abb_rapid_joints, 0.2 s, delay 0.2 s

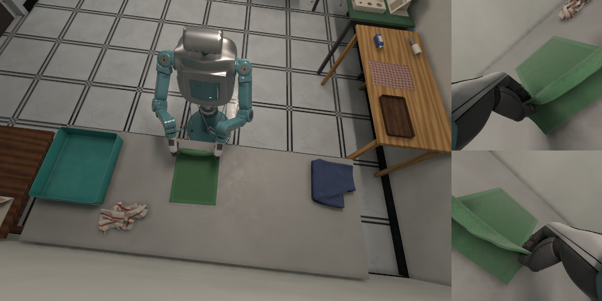R joints 44 13 -28 101 17 -95 31, 560 -128 907, -7 8 -99, 100 4 -6, 0, tips 16 40 123, 22 54 125, 5 53 124. L joints 44 12 -29 102 14 -96 35, 554 125 902, -6 -8 -99, -100 -3 7, 1, tips 16 -38 124, 21 -55 125, 5 -54 124. Torso joints 290. Base. Camera 1060 156 2195, -39 2 -92, -9 99 6
T_ROB_R: MoveAbsJ [44.5,12.6,-27.6,100.6,17.1,-94.8,30.8], vmax, fine, tool0;
T_ROB_R: g_MoveTo 0.0;
T_ROB_R: Set_thumb [16.4,40.2,122.7];
T_ROB_R: Set_index [21.8,54.1,124.9];
T_ROB_R: Set_middle [4.6,53.4,123.9];
T_ROB_L: MoveAbsJ [43.6,12.4,-29.1,102.1,14.4,-96.2,35.2], vmax, fine, tool0;
T_ROB_L: g_MoveTo 1.5;
T_ROB_L: Set_thumb [16.0,-38.0,123.7];
T_ROB_L: Set_index [20.9,-54.7,124.7];
T_ROB_L: Set_middle [4.6,-54.3,124.4];
Set_torso [289.5];
Set_base [0.0,0.0,0.0];

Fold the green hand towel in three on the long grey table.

T_ROB_R: MoveAbsJ [49.8,12.9,-30.8,89.7,20.7,-89.7,30.9], vmax, fine, tool0;
T_ROB_R: Set_thumb [16.5,51.2,118.6];
T_ROB_R: Set_index [20.0,45.5,122.0];
T_ROB_R: Set_middle [4.8,51.4,122.4];
T_ROB_L: MoveAbsJ [48.3,13.0,-31.7,92.5,18.0,-91.6,35.6], vmax, fine, tool0;
T_ROB_L: g_MoveTo 0.0;
T_ROB_L: Set_thumb [17.0,-52.2,118.6];
T_ROB_L: Set_index [20.7,-47.1,121.8];
T_ROB_L: Set_middle [4.7,-50.5,122.7];
Set_base [-0.1,0.0,0.0];
